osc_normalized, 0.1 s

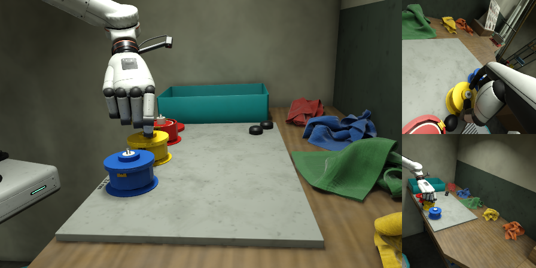R 488 192 875, 1 1 -100, 61 -79 0, 19, tips 24 39 154, 25 94 156, 9 64 90, -14 61 81, -31 59 73. Base. Camera 898 -397 1095, -40 87 -30, 92 40 -5

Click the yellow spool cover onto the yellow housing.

[0.000, 0.000, 0.000, 0.000, 0.000, 0.000, 0.77, 0.000, 0.000, 0.000, 0.000, 0.000, 0.000, 0.000, -0.006, 0.005, 0.001, -0.007, 0.007, 0.001, -0.003, 0.008, 0.000, 0.000, 0.000]
